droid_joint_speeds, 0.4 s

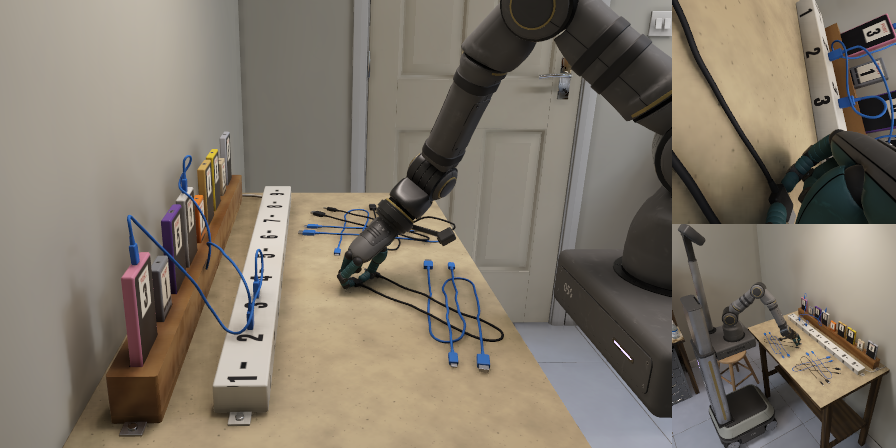R joints 26 42 -17 113 -80 -43 9, 454 -212 819, 25 -27 -93, 78 63 3, 5, tips 14 26 90, 15 51 91, 6 36 56. Torso joints 563. Base. Camera 522 713 1243, -4 -94 -33, -100 4 1

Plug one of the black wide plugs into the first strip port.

[-0.03, -0.26, 0.00, 0.18, 0.06, 0.04, 0.17, 1.00, 0.001, 0.007, -0.003, 0.001, -0.004, -0.003, 0.000, 0.003, -0.004, 0.000, 0.000, 0.000, 0.000]
